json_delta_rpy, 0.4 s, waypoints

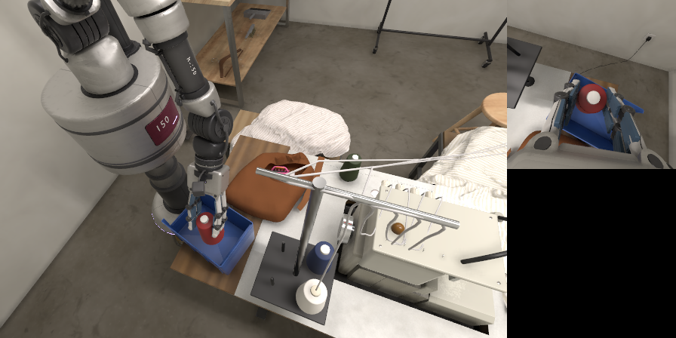R 423 -247 214, 2 -55 -84, -100 -3 0, 52. Camera 667 -420 810, -26 50 -83, 93 36 -8

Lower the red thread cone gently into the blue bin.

{"arm": {"position": {"x": 0.1, "y": -0.2, "z": -76.4}, "rotation": {"roll": 0.0, "pitch": -0.1, "yaw": 0.1}, "grip": 0.35}}
